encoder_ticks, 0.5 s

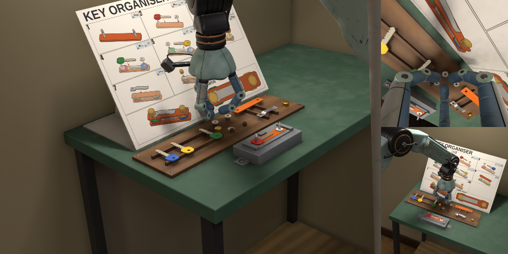R joints 24 48 74 3 51 48, 551 -252 37, 1 -1 -100, 28 -96 1, 17, tips 0 -16 132, 14 8 132, -14 8 132. Torso joints 292. Base. Camera -171 484 495, 67 -61 -43, -70 -71 -6
2319,2600,2888,2085,2626,2596,17,0,-16,132,14,8,132,-14,8,132,292,0,0,2048

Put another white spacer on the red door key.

2320,2620,2885,2086,2609,2594,17,0,-17,133,14,9,133,-14,9,133,292,0,0,2048
